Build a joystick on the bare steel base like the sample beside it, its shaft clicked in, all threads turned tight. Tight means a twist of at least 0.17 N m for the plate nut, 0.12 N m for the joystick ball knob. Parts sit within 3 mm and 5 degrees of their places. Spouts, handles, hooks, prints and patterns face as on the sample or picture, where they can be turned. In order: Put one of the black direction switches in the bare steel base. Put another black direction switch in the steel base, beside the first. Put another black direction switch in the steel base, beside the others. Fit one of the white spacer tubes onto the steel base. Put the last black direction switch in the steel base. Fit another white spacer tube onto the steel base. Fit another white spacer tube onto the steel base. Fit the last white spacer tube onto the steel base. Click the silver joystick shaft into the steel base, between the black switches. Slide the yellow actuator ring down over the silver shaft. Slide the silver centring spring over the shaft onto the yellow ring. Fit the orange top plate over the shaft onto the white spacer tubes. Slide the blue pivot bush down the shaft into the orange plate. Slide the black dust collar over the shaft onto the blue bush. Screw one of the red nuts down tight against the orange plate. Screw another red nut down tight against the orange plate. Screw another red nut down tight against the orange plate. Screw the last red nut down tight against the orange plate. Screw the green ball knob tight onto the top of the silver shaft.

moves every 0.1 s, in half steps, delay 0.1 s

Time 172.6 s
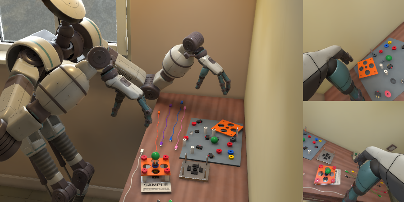C527 R486686585501600500592500461119t521486652i530630654m506630655e373690549 L579714711501600499408501540119t521513652i530370654m506370654e505744778

hold
B500499500
B500495500
B500490500
B500485500
B500480500
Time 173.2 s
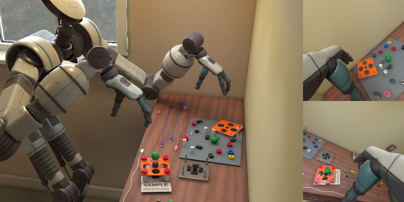C527 R486685584500600500592500461119t521486652i530630654m506630655e373690547 L579715710500600499408501540119t521513652i530370654m506370654e504744776

B500476500
B500472500
B500468500
B500465500
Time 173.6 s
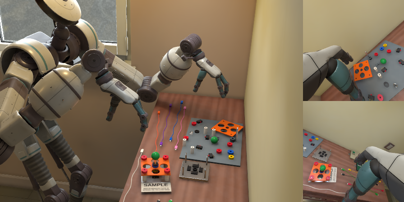C527 R482686575501600500592500461119t521486652i530630654m506630655e369690539 L575714701500600499408501540119t521513652i530370654m506370654e500744768

B500463500
B500461500
B500460500
B500459500
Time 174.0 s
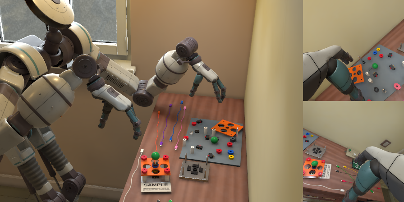C527 R476686561501600500592500461119t521486652i530630654m506630655e363690525 L569714688501600499408501540119t521513652i530370654m506370654e495744754

B500460500
B500461500
B500463500
B500464500
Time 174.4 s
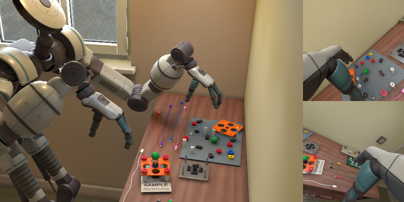C527 R469686546501600500592500461119t521486652i530630654m506630655e357690510 L562714673501600499408501540119t521513652i530370654m506370654e488744739

B500467500
B500471500
B500475500
B500479500
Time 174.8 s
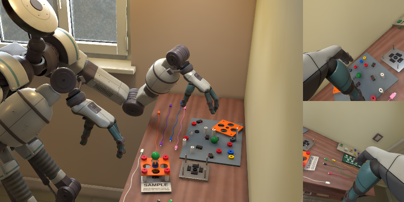C527 R464686534501600500592500461119t521486652i530630654m506630655e351690498 L557714660501600499408501540119t521513652i530370654m506370654e483744727

B500484500
B500489500
B500494500
hold
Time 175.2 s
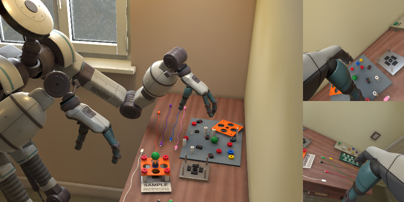C527 R461686527501600500592500461119t521486652i530630654m506630655e349690492 L554714654501600500408501540119t521513652i530370654m506370654e480744721

hold
hold
hold
hold
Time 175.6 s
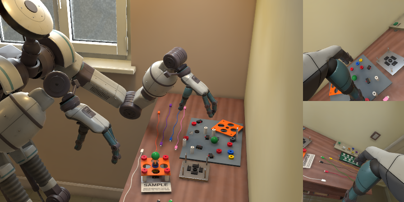C527 R461686527501600500592500461119t521486652i530630654m506630655e348690491 L554714654501600499408501540119t521513652i530370654m506370654e480744720

hold
hold
hold
hold
Li499500500m500508500
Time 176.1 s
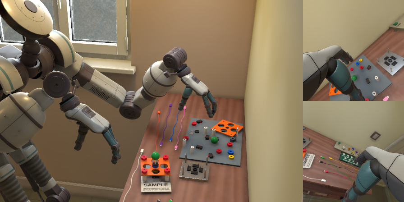C527 R461686527501600500592500461119t521486652i530630654m506630655e348690491 L554714653501600499408501540119t521513652i530370654m506370654e480744720

Li496500500m500532494
Li493500499m501562471
Li493500499m502565445
Lm502541451
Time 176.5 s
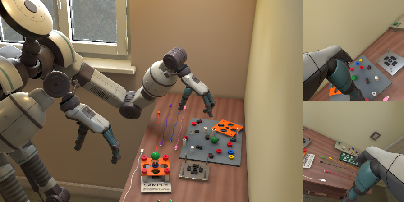C527 R461686527501600500592500461119t521486652i530630654m506630655e348690491 L554714653501600499408501540098t521514652i525371653m506418639e480744720

Lm502515471
Lm501503491
Lm501501493
hold
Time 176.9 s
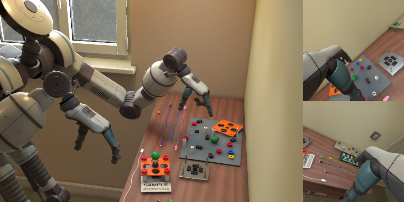C527 R461686527501600500592500461119t521486652i530630654m506630655e348690491 L554714653501600499408501540085t521514652i522371653m509445598e480744720

Lm500500496
hold
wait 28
Le504492518
Le510476547
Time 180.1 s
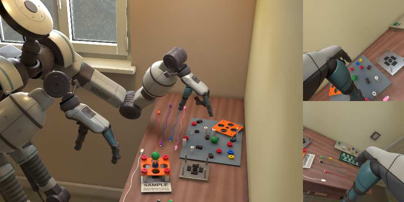C527 R461686527501600500592500461119t521486652i530630654m506630655e348690491 L554714653501600499408501540085t521514652i522371653m509445593e480744720

L501500502e514462571
L501500504e514454578
Le514450578
L501500502e514446576
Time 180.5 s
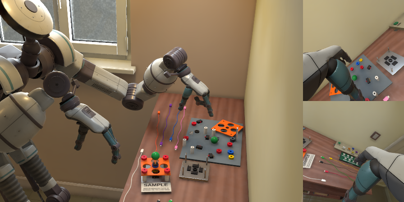C527 R461686527501600500592500461119t521486652i530630654m506630655e348690491 L554714653501600500408501540085t521514652i522371653m509445593e482737732

L501500502e512444572
L501500504e511440568
L501500504498498501500e508438565
Le508436561
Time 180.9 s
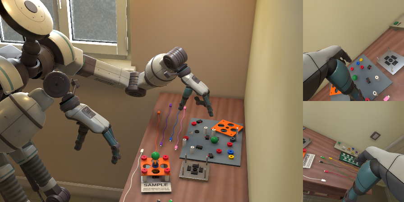C527 R461686527501600500592500461119t521486652i530630654m506630655e348690491 L554714653501600500408501540085t521514652i522371653m509445593e485726746

Le507434555
L501500502e505434551
Le504432547
Le504434543
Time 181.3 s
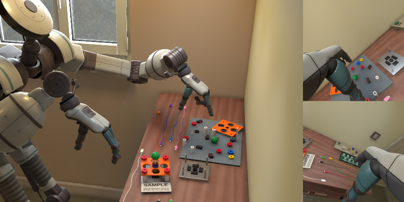C527 R461685527501600500592500461119t521486652i530630654m506630655e348690491 L554714653501600500408500540085t521514652i522371653m509445593e487712756

L501500502e502444537
Le500466523
hold
hold
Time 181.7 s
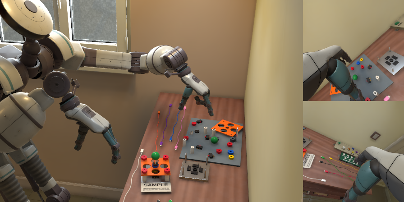C527 R461686527501600500592500461119t521486652i530630654m506630655e348690491 L554714653500600500408500540085t521514652i522371653m509445593e488701763

hold
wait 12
L501500502i500503501
L502502506t500496501i500511502
L501504510t500493502i500514502
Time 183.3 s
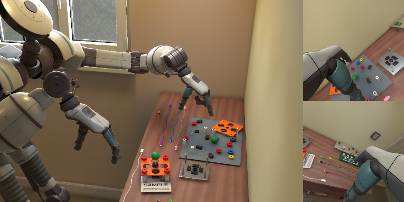C527 R461686527501600500592500461119t521486652i530630654m506630655e348690491 L554714653500600499408500540085t521514652i522371653m509445593e488701763

L503506516t500490501i500514501
L505508521t500489500i500511500
L509512531t500489500i500511500
L509516537t500490500i500511495
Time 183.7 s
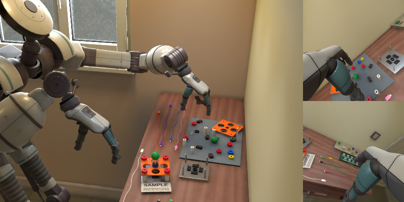C527 R461686527501600500592500461119t521486652i530630654m506630655e348690491 L555715656500600499408501540066t522503654i522388655m509445593e486701766

L511518545500502500500t500490500i501511489
L511520549498504501500t500490499i502510484
L514524559498508501500t500490494i502509485
L515526562498512501500t501489487i502509491
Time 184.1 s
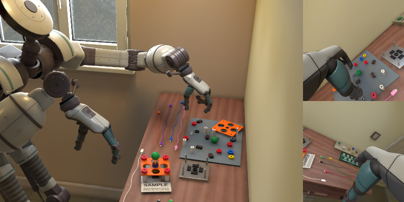C527 R461686527501600500592500461119t521486652i530630654m506630655e348690491 L557719665500600499409500541046t522491653i523403644m509445593e482701773

L517528568498516501500t502489482i501504496
L516528571499520503500t502491485i501503499
L516530571499524503500t501492491i500504500
L517528566499526503500t500499500i500501500e466478544
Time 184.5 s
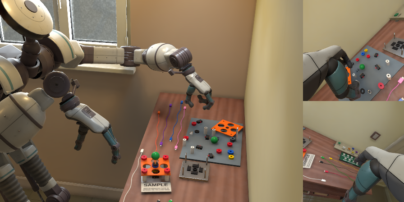C527 R461686527501600500592500461119t521486652i530630654m506630655e348690491 L560724678499600499414500551028t524477636i525411635m509445593e474699783

L518528564498526501500t500497501i501506498m500500498
L515526561496524501500t500503500i500501500m500501500
L514528559497524503500t500499498m500500501
L513528557497526503500t500497498m500500501
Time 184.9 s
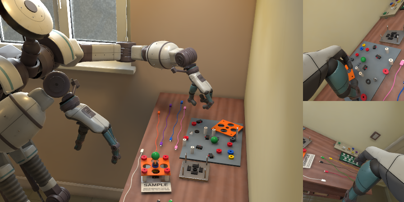C527 R461686527501600500592500461119t521486652i530630654m506630655e348690491 L563730690498600498424500566023t524474635i526416634m509446592e468695790

L513530557499526503500t500497498i500503499
L512532553499524503500t501490497i502511496m500500496
L513534549496524501500t500498500i500499500m499500500
L511538545496522501500t500499501m500500501
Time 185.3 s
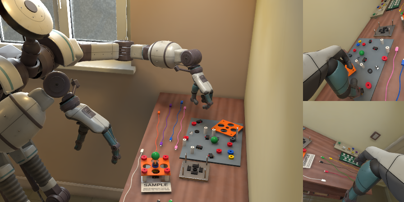C527 R461686527501600500592500461119t521486652i530630654m506630655e348690491 L566736702496600497437500578018t524470632i526418634m509446592e465695793

L511542538498518501500m500500502
L508546529501514502500
L504546518501508502500
L501542508
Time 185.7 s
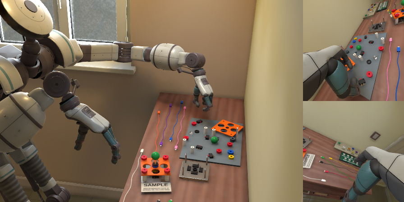C527 R461686527501600500592499461119t521486652i530630654m506630655e348690491 L568744709495600496448501586019t524469633i525414635m508446593e465697793

L501532502500502500500
L501526502
L501520502
L500514500
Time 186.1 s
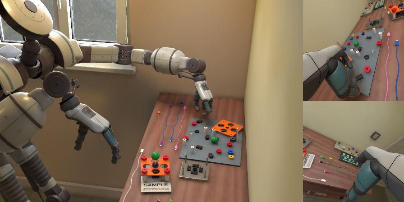C527 R461686527501600500592500461119t521486652i530630654m506630655e348690491 L568751710494600496450501587019t524469633i525414635m508446593e464700792

hold
hold
hold
L499502498
L499504496
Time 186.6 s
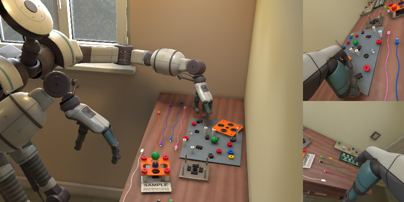C527 R461686527501600500592500461119t521486652i530630654m506630655e348690491 L568753710494600496450500587019t524469633i525414635m508446593e464701792

L497508492
L497508491
L498510494
L499512498
